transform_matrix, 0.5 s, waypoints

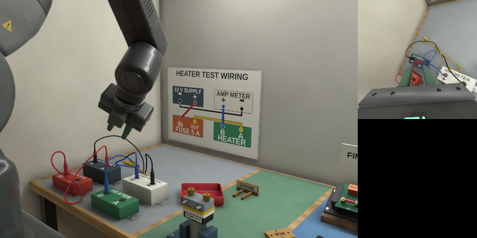R 485 231 159, 30 66 -69, 47 -73 -50, 30. Base. Camera -28 -394 347, 75 63 -20, 64 -77 0
matrix: 0.833 0.466 0.297 0.485 0.170 -0.727 0.665 0.231 0.526 -0.503 -0.685 0.159; gripper: 0.030
base: 0.000 0.000 0.000

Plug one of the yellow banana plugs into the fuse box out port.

matrix: 0.965 -0.067 0.253 0.555 -0.235 -0.648 0.724 0.294 0.115 -0.759 -0.641 0.159
